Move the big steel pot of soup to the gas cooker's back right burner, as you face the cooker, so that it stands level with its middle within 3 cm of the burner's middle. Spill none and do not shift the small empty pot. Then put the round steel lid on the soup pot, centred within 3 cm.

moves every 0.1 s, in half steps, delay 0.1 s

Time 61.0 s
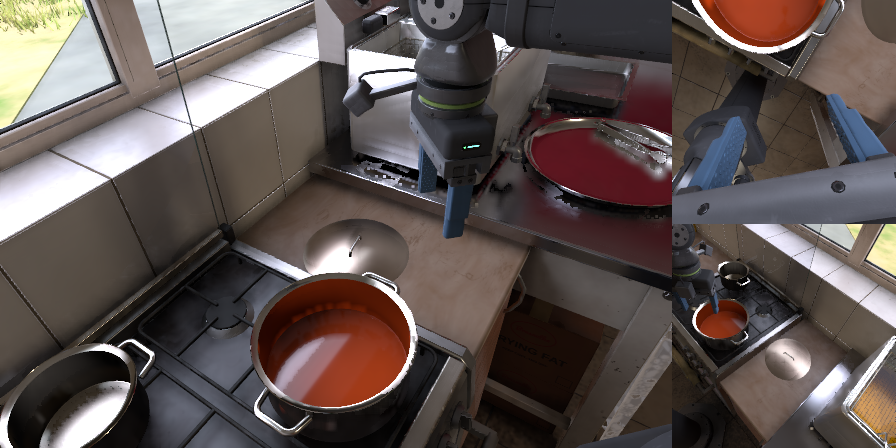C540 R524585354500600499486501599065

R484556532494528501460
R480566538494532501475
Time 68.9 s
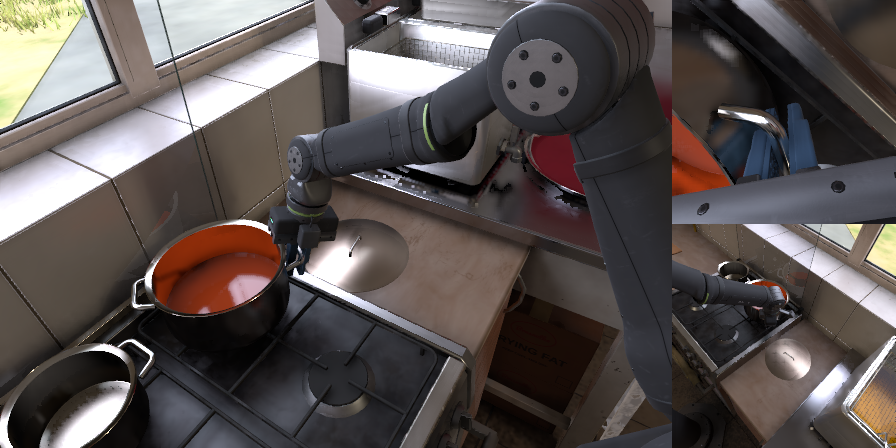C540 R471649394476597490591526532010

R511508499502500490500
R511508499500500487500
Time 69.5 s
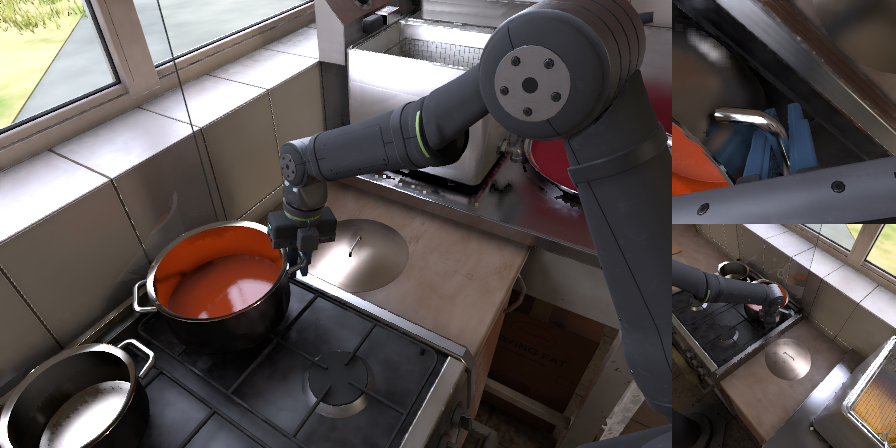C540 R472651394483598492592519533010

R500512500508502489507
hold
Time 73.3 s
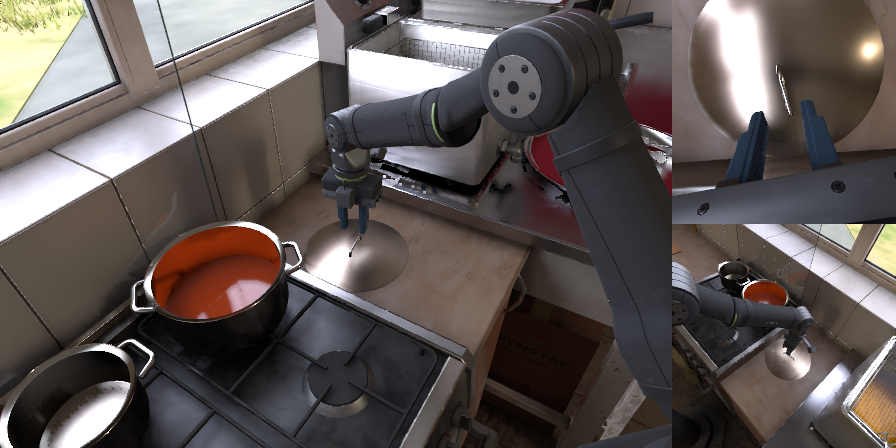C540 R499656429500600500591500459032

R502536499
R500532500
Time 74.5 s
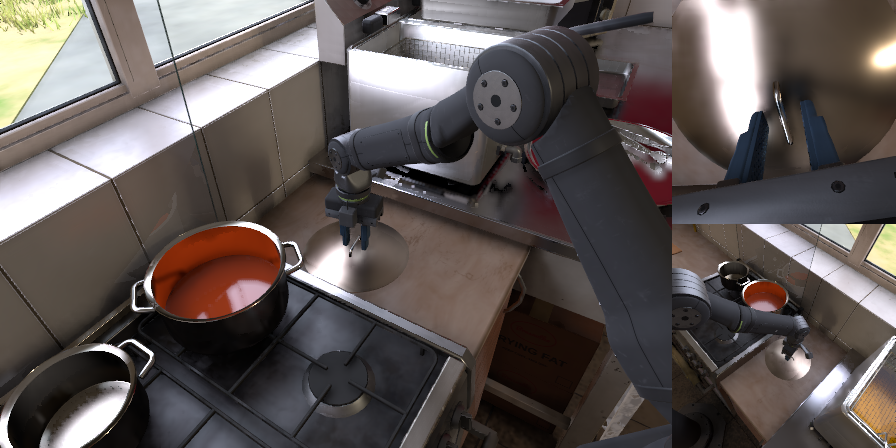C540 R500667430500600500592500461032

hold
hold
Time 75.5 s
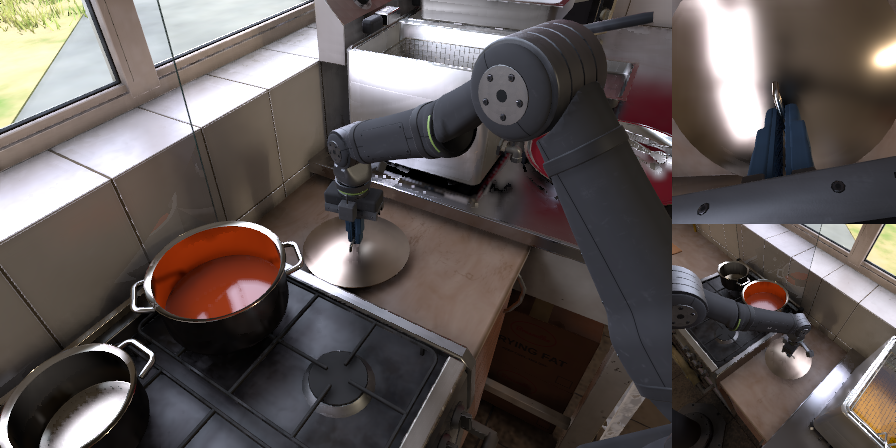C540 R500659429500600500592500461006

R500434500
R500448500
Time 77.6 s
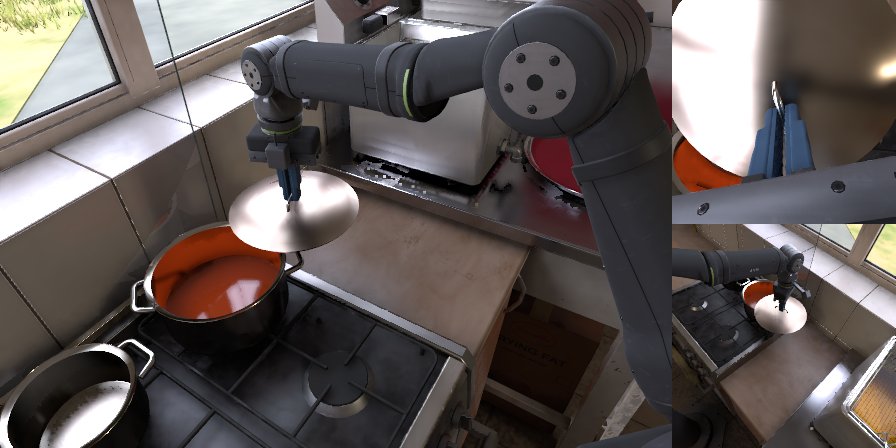C540 R468618406500600501598500482006

R414500434500482500500
R415500436498482501500
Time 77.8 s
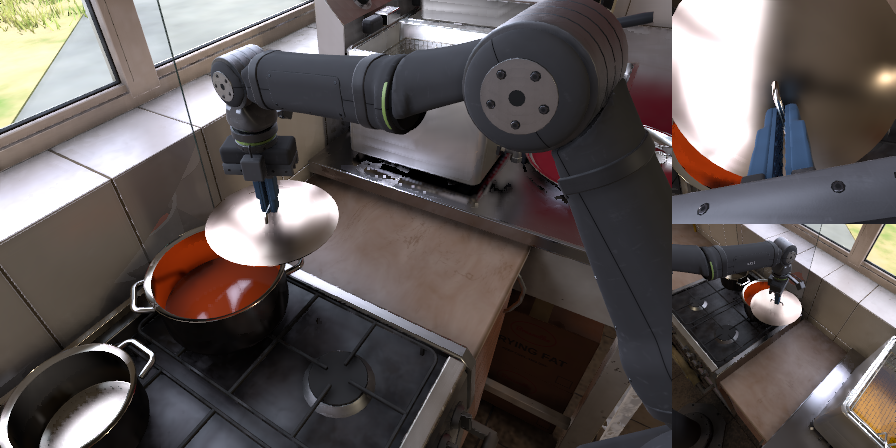C540 R459618399500600501599500489006

R415502436498482501500
R424502441500484500500
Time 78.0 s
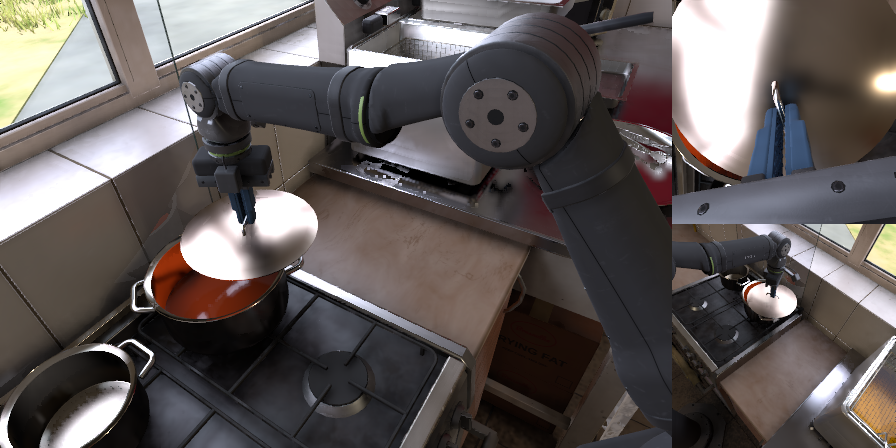C540 R450618392500600500600500495006

R440508453500486500500
R459514469500488500500
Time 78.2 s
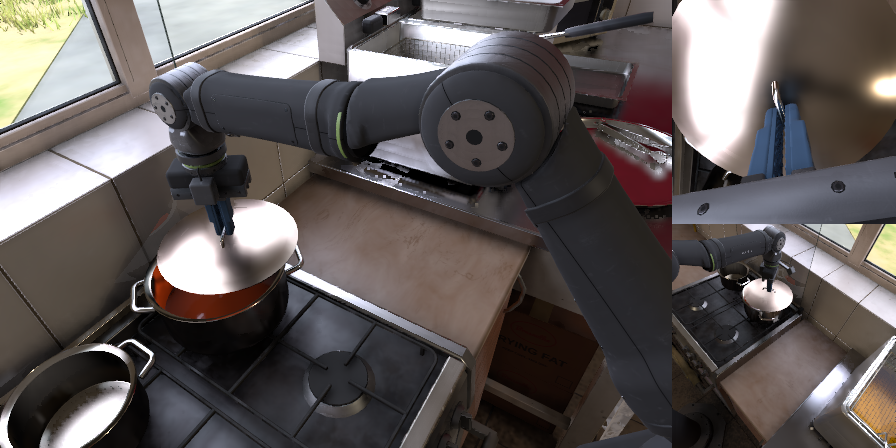C540 R443619386501600500600499501006

R477518484
R487520491
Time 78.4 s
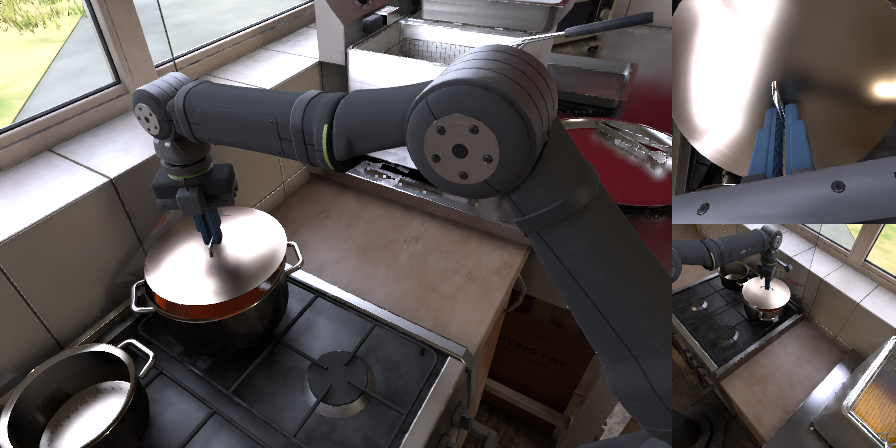C540 R441621384501600500600499503006

R494522496
R496522497
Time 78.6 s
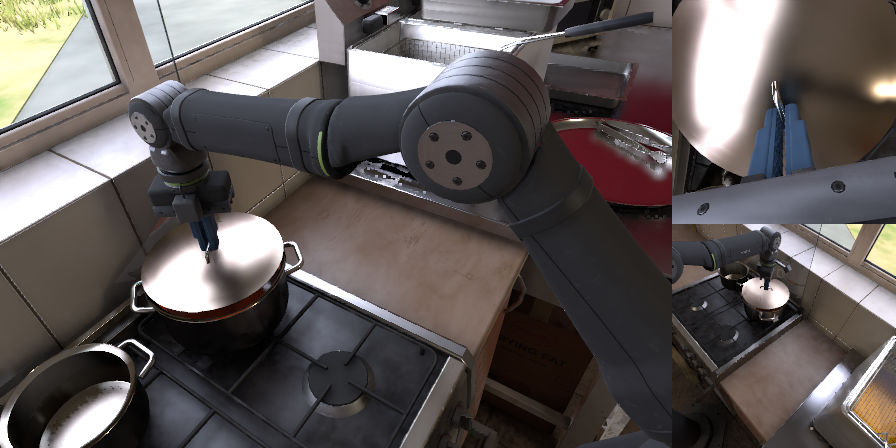C540 R440623384501600500600499503006

R499520498
R500518500
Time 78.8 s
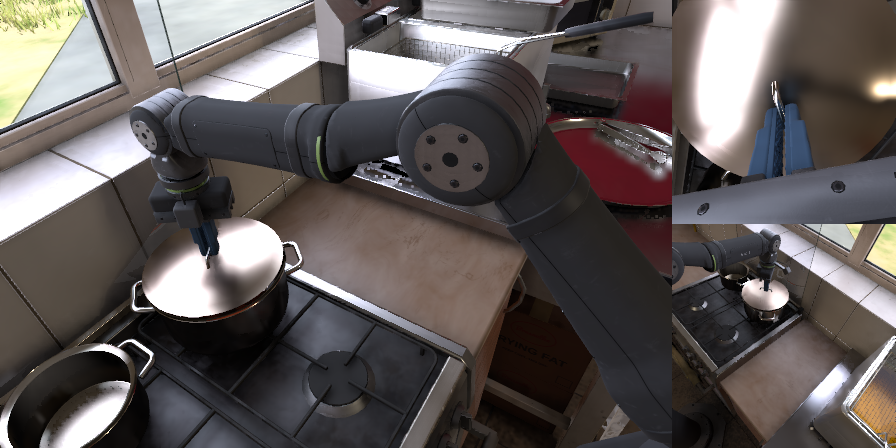C540 R440626384501600500600499503006

hold
R500506500
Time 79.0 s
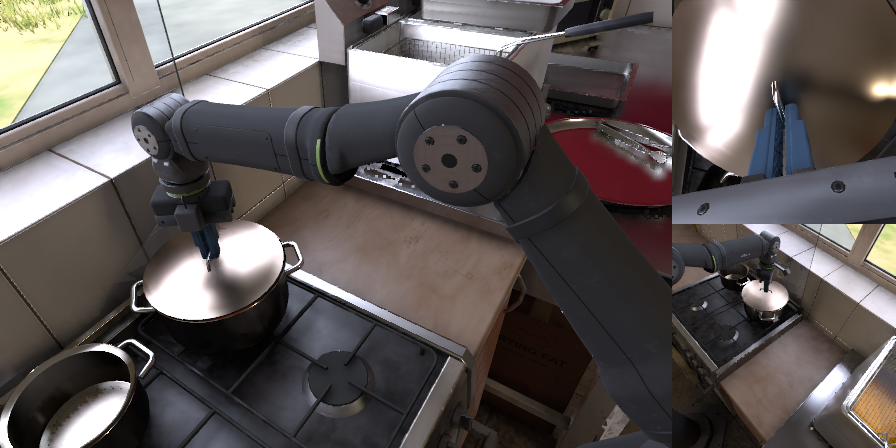C540 R440626384501600500600499503006

hold
hold
R500498500
hold
hold
hold
R500500500500500500519
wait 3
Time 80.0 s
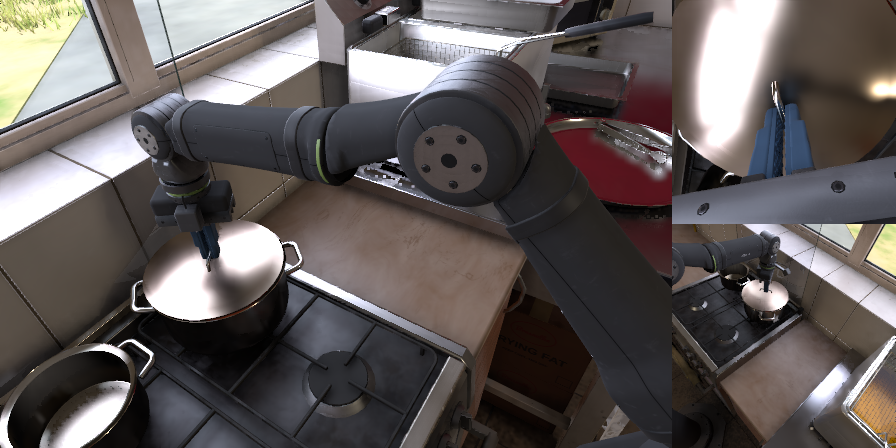C540 R440626384501600500600499503007

hold
hold
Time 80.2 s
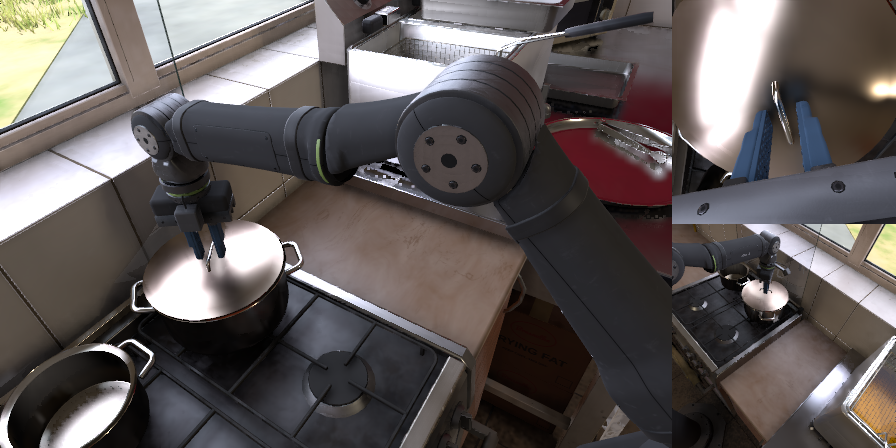C540 R440626384501600500600499503025

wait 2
R500496500500500500526
R500488500
R502468499
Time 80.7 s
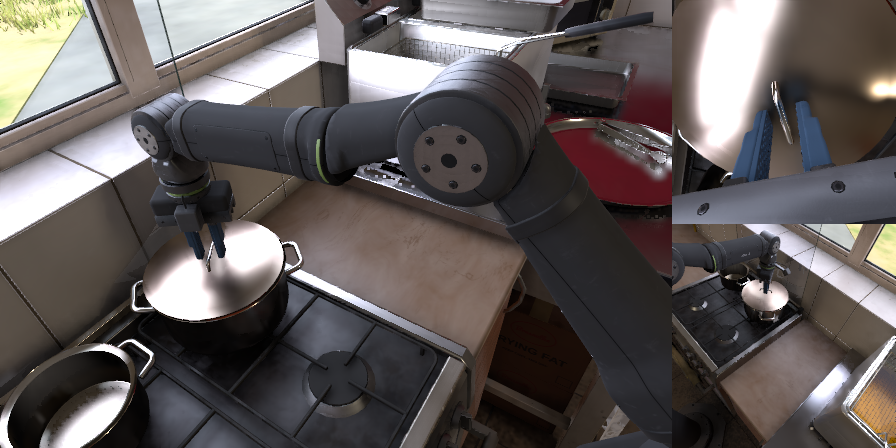C540 R440626384501600500600499503025

R504448498
R515432491
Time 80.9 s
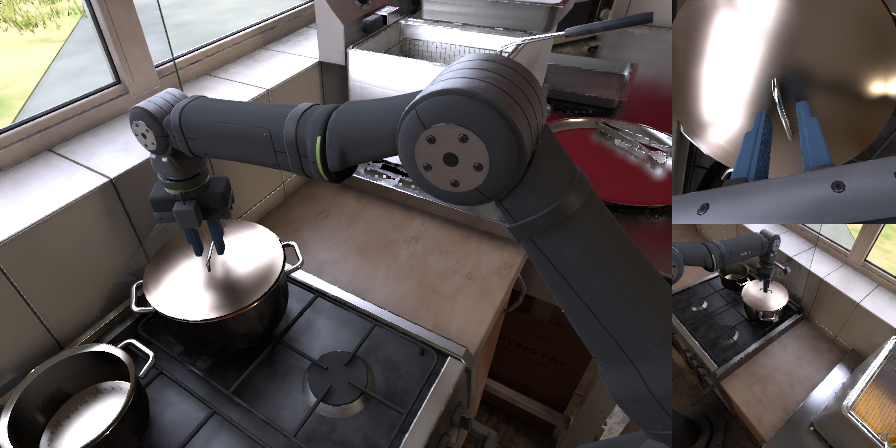C540 R440622384501600500600499503045

R528426480
R542424471
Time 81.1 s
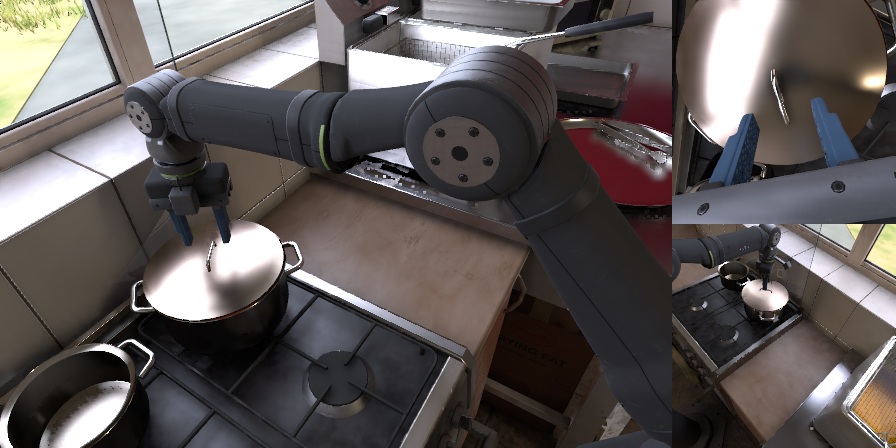C540 R442614382501600500600499503051

R548434466500500500500
R547442469
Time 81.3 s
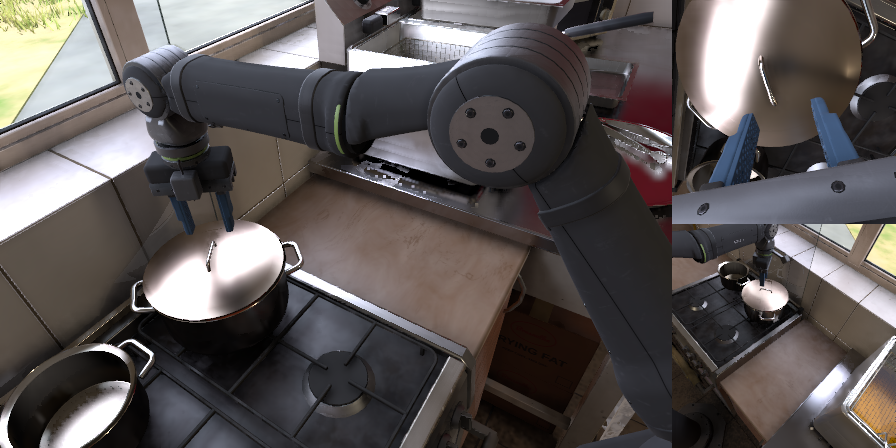C540 R447607379500600500600500503051

R538452473
R525470482
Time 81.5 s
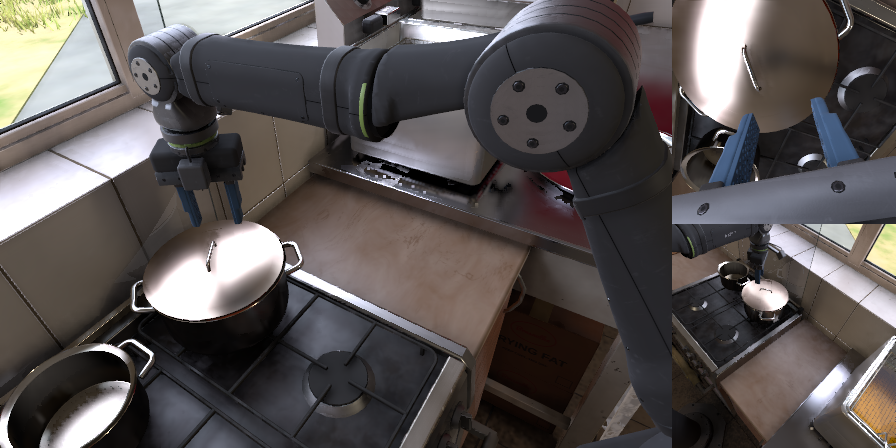C540 R451601376500600501600500503051

R516482488
R507492497
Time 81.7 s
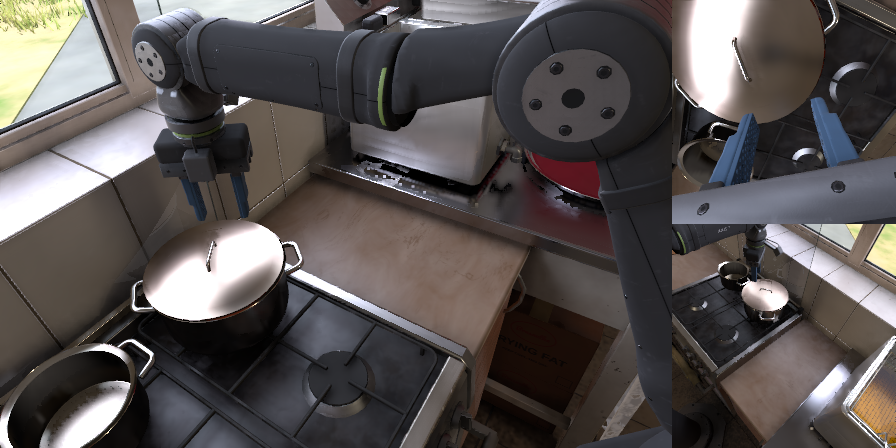C540 R454598374500600501600500503051

hold
hold
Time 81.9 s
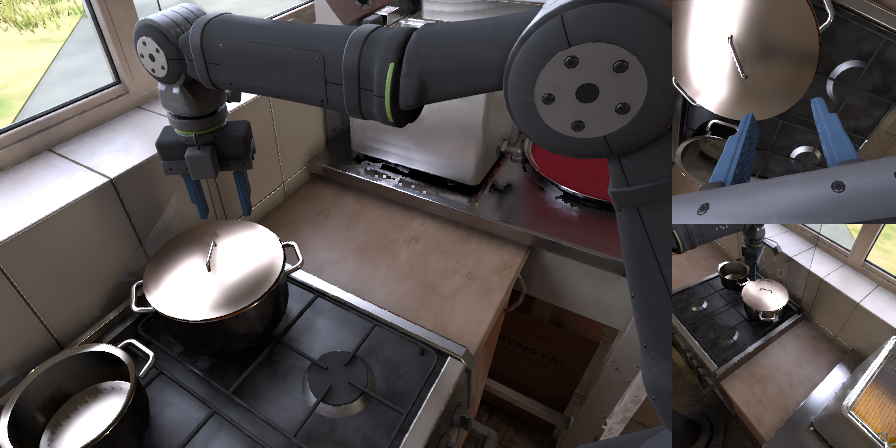C540 R454597374500600501600500503051

hold
hold
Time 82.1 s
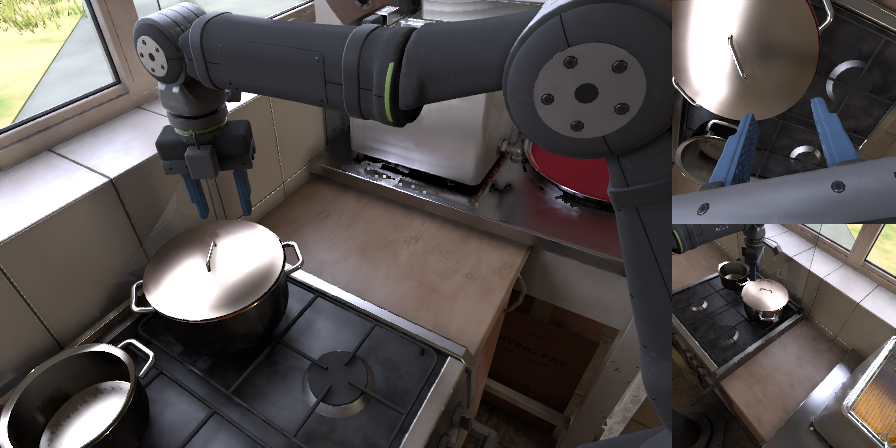C540 R454597374500600500600500503051

hold
hold
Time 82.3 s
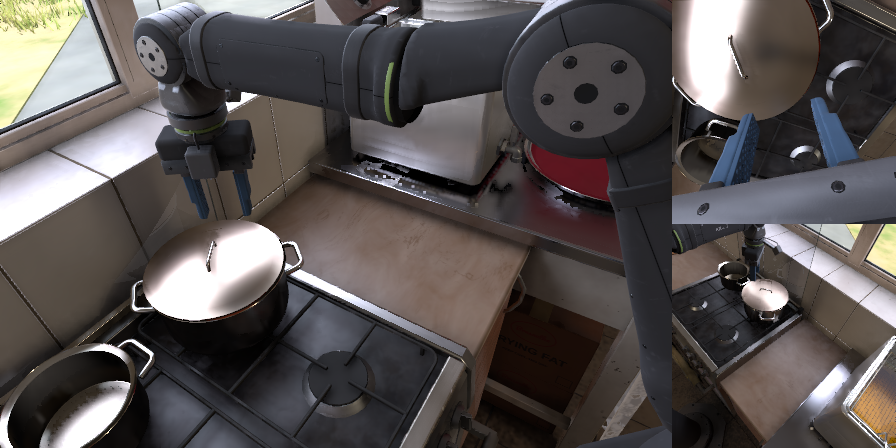C540 R454597374500600500600500503051

hold
hold
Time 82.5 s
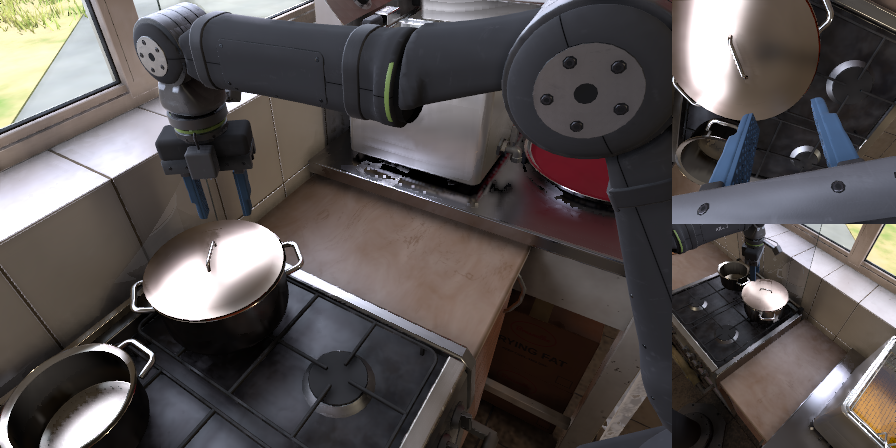C540 R454597374500600500600500503051

hold
hold
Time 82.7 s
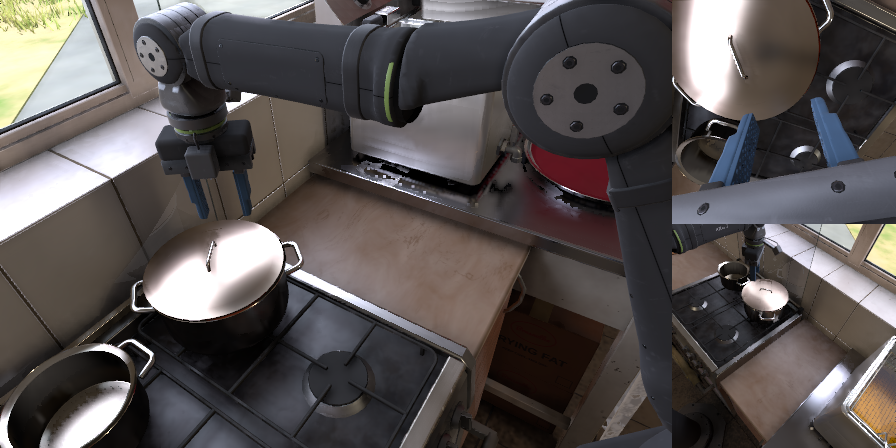C540 R454597374500600500600500503051

done
